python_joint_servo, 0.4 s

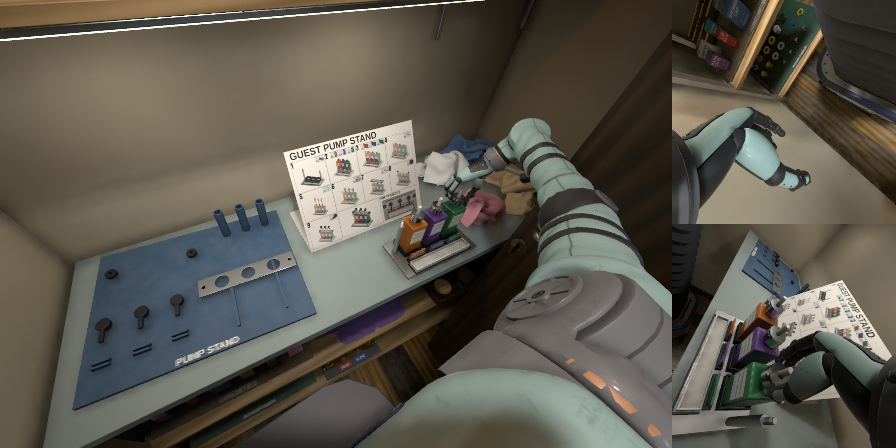R joints 24 69 -1 38 136 -112 -60, 370 -633 985, 0 0 -100, 58 82 0, 30, tips 13 17 105, 20 60 105, 5 60 106. L joints -38 8 -3 86 10 -45 1, 24 325 612, -48 23 -85, -86 5 50, 39, tips 13 -4 104, 12 -75 105, 6 -36 62. Torso joints 352. Base. Head -31 46. Camera 75 -44 1482, 57 -36 -74, -52 -85 2
right.servo_j([0.411, 1.207, -0.016, 0.656, 2.372, -1.947, -1.041])
right.gripper.move(0.030)
right.move_thumb(0.013, 0.017, 0.105)
right.move_index(0.020, 0.060, 0.105)
right.move_middle(0.005, 0.060, 0.106)
left.servo_j([-0.665, 0.134, -0.060, 1.500, 0.176, -0.783, 0.014])
left.gripper.move(0.039)
left.move_thumb(0.013, -0.004, 0.104)
left.move_index(0.012, -0.075, 0.105)
left.move_middle(0.006, -0.036, 0.062)
torso.move(0.352)
base.move(0.000, 0.000, 0.000)
head.move(-0.548, 0.803)

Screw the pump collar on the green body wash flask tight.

right.servo_j([0.209, 1.238, 0.060, 0.878, 2.323, -1.684, -0.890])
right.gripper.move(0.012)
right.move_thumb(0.014, 0.031, 0.102)
right.move_index(0.020, 0.054, 0.105)
right.move_middle(0.005, 0.052, 0.103)
left.servo_j([-0.666, 0.134, -0.060, 1.501, 0.175, -0.781, 0.014])
